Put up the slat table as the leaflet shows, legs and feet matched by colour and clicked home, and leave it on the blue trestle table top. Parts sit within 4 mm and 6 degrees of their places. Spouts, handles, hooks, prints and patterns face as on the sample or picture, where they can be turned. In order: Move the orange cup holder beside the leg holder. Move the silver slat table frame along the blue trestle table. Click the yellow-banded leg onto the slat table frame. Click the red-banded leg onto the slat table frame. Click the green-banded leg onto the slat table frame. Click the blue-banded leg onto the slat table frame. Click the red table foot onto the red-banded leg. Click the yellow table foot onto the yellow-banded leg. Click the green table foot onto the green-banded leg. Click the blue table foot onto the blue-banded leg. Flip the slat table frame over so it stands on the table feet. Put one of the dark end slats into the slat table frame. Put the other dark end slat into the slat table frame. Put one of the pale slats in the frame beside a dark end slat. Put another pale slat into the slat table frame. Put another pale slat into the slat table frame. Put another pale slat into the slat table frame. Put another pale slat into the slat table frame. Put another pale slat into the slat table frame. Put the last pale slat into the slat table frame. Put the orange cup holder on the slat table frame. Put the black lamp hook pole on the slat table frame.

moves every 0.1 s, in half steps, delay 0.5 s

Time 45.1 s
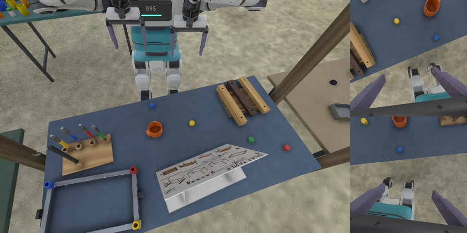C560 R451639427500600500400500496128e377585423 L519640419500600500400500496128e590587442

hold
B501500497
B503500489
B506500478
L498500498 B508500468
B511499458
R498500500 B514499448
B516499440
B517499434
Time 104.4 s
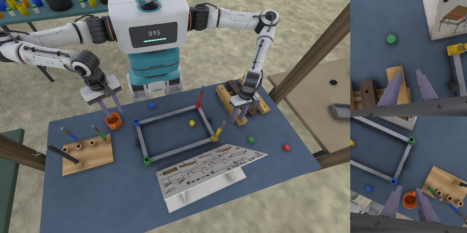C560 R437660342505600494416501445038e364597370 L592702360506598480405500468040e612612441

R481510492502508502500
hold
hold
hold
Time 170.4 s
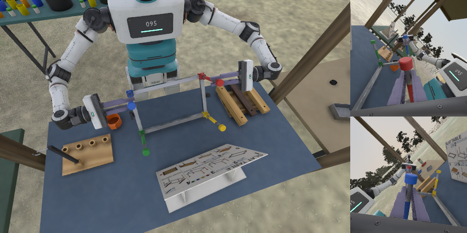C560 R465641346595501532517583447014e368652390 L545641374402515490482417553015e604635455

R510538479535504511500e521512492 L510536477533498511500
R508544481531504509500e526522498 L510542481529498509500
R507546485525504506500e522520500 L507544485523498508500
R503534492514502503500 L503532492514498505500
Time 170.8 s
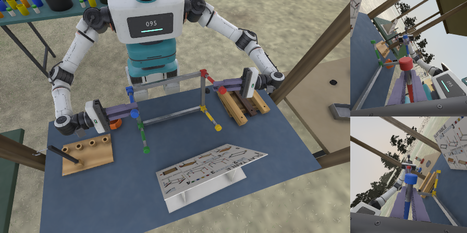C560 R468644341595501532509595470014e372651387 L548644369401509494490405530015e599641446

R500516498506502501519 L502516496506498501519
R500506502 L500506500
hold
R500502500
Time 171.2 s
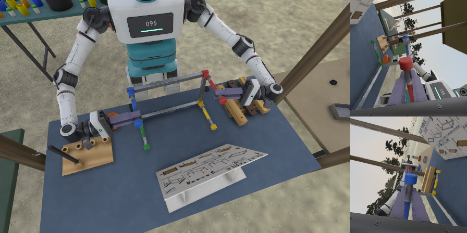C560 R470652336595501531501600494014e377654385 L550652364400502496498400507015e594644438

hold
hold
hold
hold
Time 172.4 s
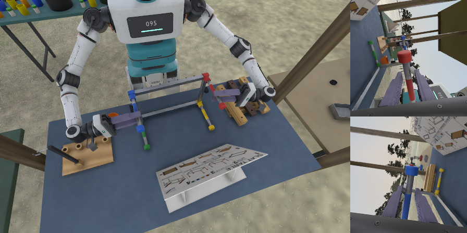C560 R469657340595495530505600502033e376657388 L549656367401494489506400502034e594649443

R492498523e504516524 L494500521499494508500e485516534
hold
hold
R502502500500500500466 L500500500502502500466
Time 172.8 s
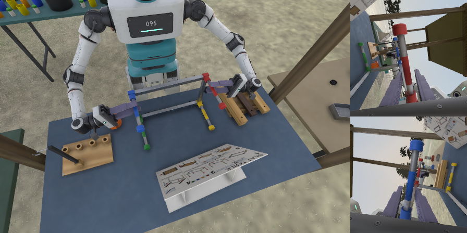C560 R464656353593479529520598506033e373668402 L545656380406479474520402507034e595658467

R500500500 L500500502
R500500500 L500500502500500500500
hold
hold
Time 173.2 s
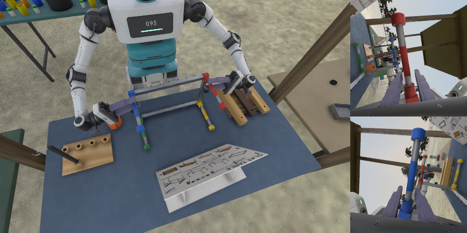C560 R463656357592474529524597508033e374672408 L544655383408474470524403509034e592661477

hold
hold
hold
hold
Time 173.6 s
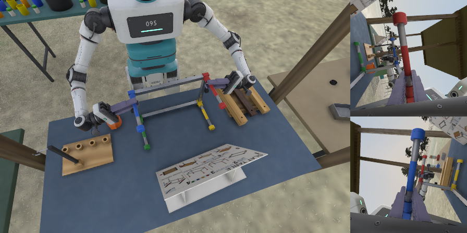C560 R463656357592474529524597508015e374672408 L544656384408475470524403508016e592661477

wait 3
R500492500 L500490498
R502484498502500502500 L502482496502500502500e496506500
R505466489512500503500 L503466490511500505500e492512499
R506454481523500506500e497492490 L506454481521500510500e490512497
R510452477531500509500e503496490 L508454475529500511500e493508493
R512460473535500509500 L511462471533500511500e497504490
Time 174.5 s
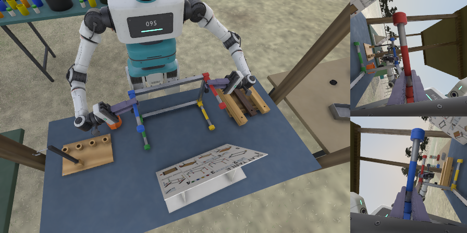C560 R463656357592474529524597508015e374672408 L544655383408475470524403508015e592661477

R511472471535500509500 L511472469533500511500e499502488
R511478471535500511500e501492486 L511478469533500513500e499502486
R511484471535500511500e509500489 L511484469535500513500e497504486
R511490471535500511500e505496489 L511490471535500511500e497506486
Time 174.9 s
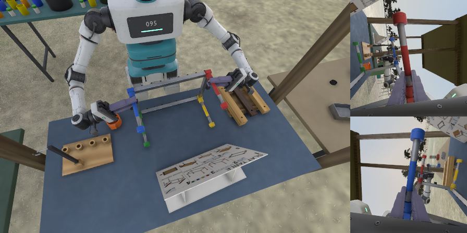C560 R464648354593475526521596519015e373671407 L546648380409474467528404497015e591662476

R509496471535500511500 L509496471535500511500e495506486
R509502471535502511500 L509504471535500513500e495506484
R510508473535502511500 L509508471535500513500e495506484
R510516473535502511500 L510516473535500511500e495506484
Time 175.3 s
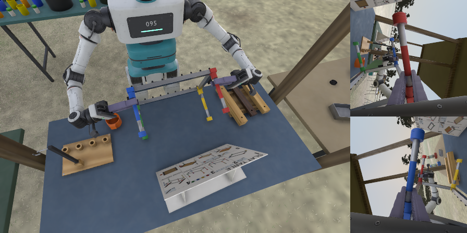C560 R467643348595477519513589543015e373669404 L548642374411476461536411472015e591663473

R510522475537502511500 L510520475535500511500e493508485
R508526475537502511500 L510526475535500513500e493508487
R508532477537502511500 L508532477535500513500e499500490
R508538479537502511500 L508538479535500513500e503494492
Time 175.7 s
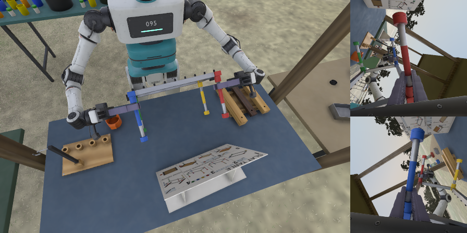C560 R469643341597480513506576565015e373667401 L551642367413480456543424451015e590664469

R506544481537502511500 L508542481535500511500e503494492
R506548483537500511500 L506546481535500511500e503496492
R506552483537500511500 L506552483535500513500e503496492
R505556487537500513500 L507558485535500513500
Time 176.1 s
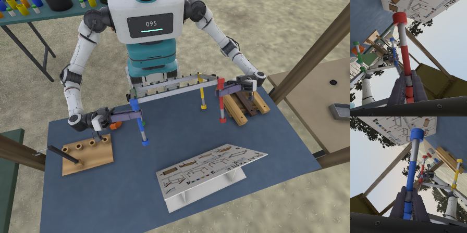C560 R471648336599485508502557582015e373665399 L553647361414485451548443433015e588666466

R505562489537502511500 L505562489537500513500
R503568492535502511500 L503568492535500511500
R501570494531500509500 L503570494531500509500
R502564496525500508500 L501564494525500508500
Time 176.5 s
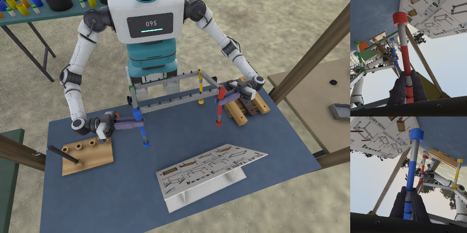C560 R472658332599491505498533594015e373664397 L554658357415491448552466421015e589665464

R500542498514500505500 L502542498514500505500
R500522502502500502531 L500520500504500500531
R498510502498500500500
hold
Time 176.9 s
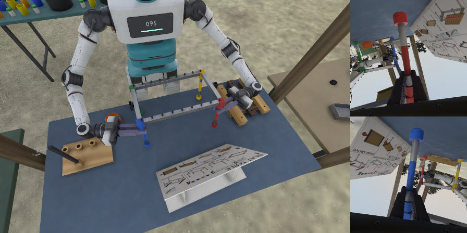C560 R473673330600498503497508600015e375664396 L555672354415498447553491416015e588665462

hold
hold
hold
R498500500 L502502502
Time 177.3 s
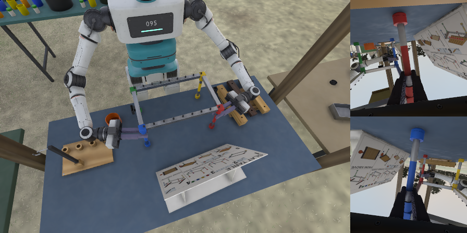C560 R474680329600500503497500600015e378666395 L556680354416500446554500416015e587666459

R484500499 L513502509
R468498499 L528500518
R450500499 L545500528
R440500498 L553500533
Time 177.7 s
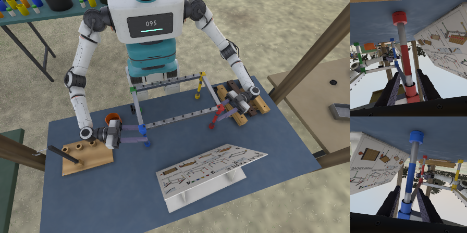C560 R473681329600501503497500600046e378666395 L555680354415500447553500415046e587666459

R458498498 L534500523
L511500507
hold
hold
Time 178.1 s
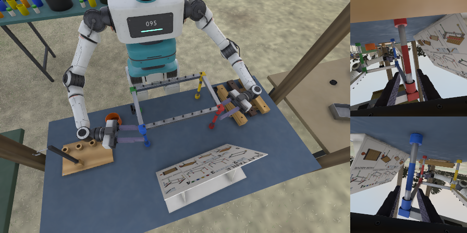C560 R469681329600501503497500600046e376665396 L560680356415500447553500415046e588666460

hold
hold
hold
L500502500
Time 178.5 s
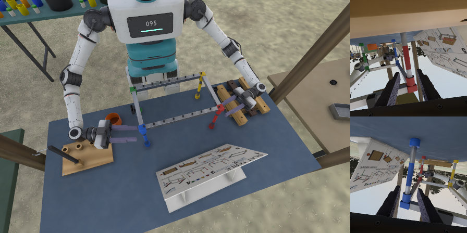C560 R461681329600501503497500600046e373664397 L566680360415500447553500415046e589664462

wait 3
R498492502501496506500 L500502518504506496509
R496482504499490514500 L500506538507514491500
R493470509498484522500 L501508558509520485500
R487464515497482528500 L501508572510524479500
R474468520495480533500 L501506578510526477500e531458529
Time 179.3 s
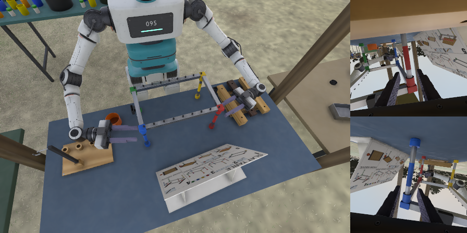C560 R462681329600501503497500600046e373664397 L566681360415500447553500415046e589664462

R464474525495480533500 L501506580510528477500e529456527
R456482522495480533500 L503506580508528475500
R451488519493480531500 L505508578506528475500
R449490513491480529500 L507506576506528475500
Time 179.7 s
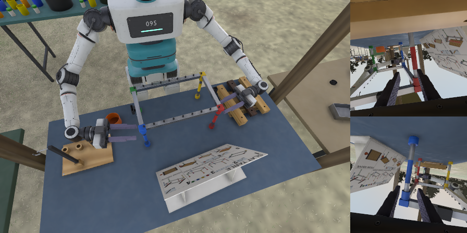C560 R461677330599510510490500600046e371659394 L566682368411508454546500411046e592661464

R446490507489480529500 L509506574504526476500
R444490501489480531500 L511504571504526476500
R444488497489480531500 L510504569502528476500
R445488497487480529500 L514506565500528474500
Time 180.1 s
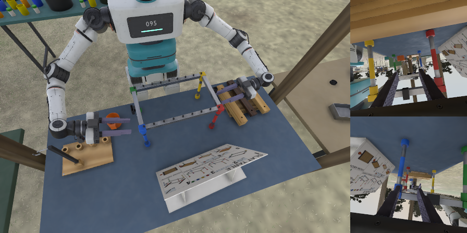C560 R454671335591534523476499597046e366648390 L566683385407527474527500404055e598652470

R445490495484480528500 L516506561500528474500
R443488493484480528500 L519504554498528476500
R445488491484480528500 L523506548498528476500
R445488491482480528500e497454490 L526508540496528476500
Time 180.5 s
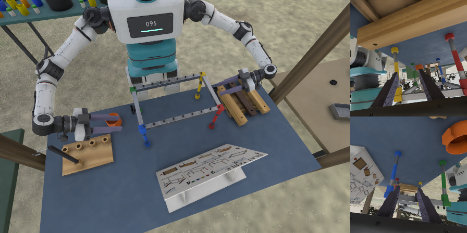C560 R442669336577556532462500592046e365640385 L568684401411545493508500400055e602643476

R445486491480480526500e489446495 L527508532494528476500
R443484489480480526500e490450499 L530508523494528476500
R443486487478480526500e488456503 L532510515492528477500
R444486485478480524500e487464507 L535512509490528479500
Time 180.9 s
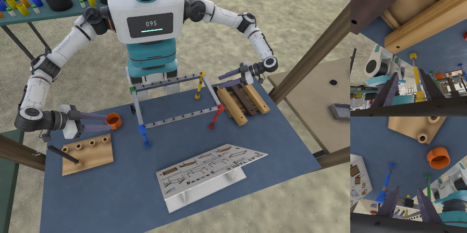C560 R429666335558574535449500586046e367632381 L572686415422562510486499401055e605634480

R444486485478480522500e485466509 L537512505490528479500
R444486485476480522500e479470516 L536512499488528479500
R446484485476480520500e480476518 L536512495488528479500
R448484485478482518500 L537512491486528479500
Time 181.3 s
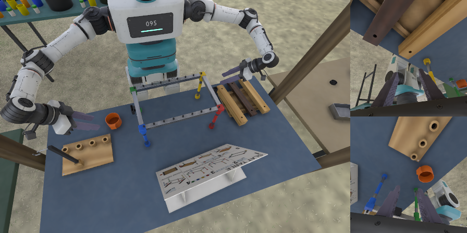C560 R417663333536588530436500577046e366622380 L578687422438575522466499406055e606629480

R452484484478484518500 L537512487484528481500
R465488487483486514500 L537512485484528483500
R477492492489490509500 L539512482484528483500
R487496495 L538512478482528484500
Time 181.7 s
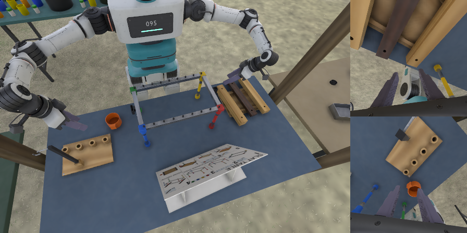C560 R405660330516597518425500566046e362615383 L586690423457586527446499416055e606629480

L536512479481528486500
R500500500500500500500 L536512475481528486500
L538510472481526486500
L533510471481526490500
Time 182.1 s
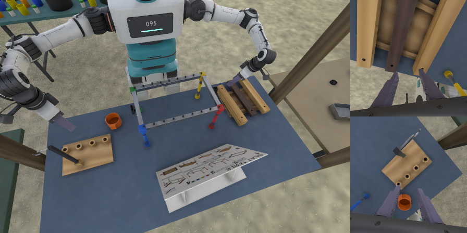C560 R395657327502600503418500557046e358612387 L594693420475594524429499429055e606629479

L530510473481524492500
L524508478485518493500
L518504482489512495500
L509502489494506497500
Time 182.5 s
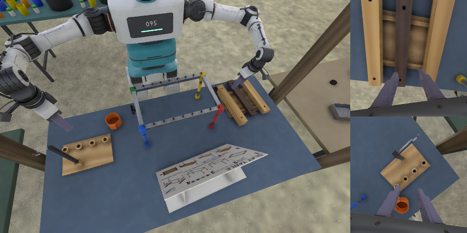C560 R393656326500600501416499555046e357612387 L602695415490598514416500446055e606626481

hold
hold
hold
L504514502
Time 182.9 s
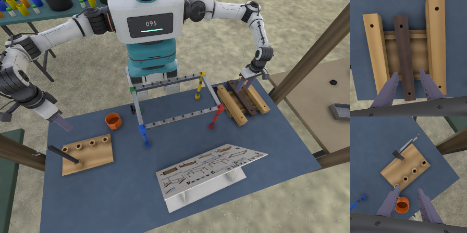C560 R393656326500600501416499555046e357612387 L608697410499600503408500462055e607622483

L506530501
L502542500
L500546500
L500538500
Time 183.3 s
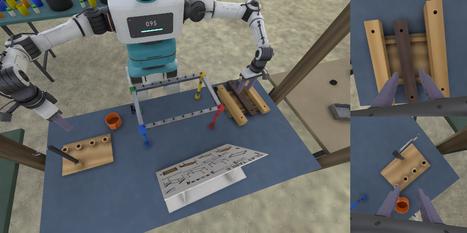C560 R393657326500600501416499555046e357612387 L610698408500600500407500464055e607621483

L500526500
L500512500
hold
hold
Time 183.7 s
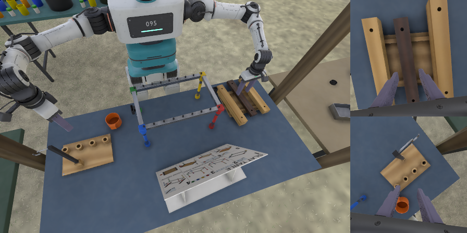C560 R393657326500600501416499555046e357612387 L610703409500600500407500464055e606623483

L500500500500500500480
hold
hold
hold
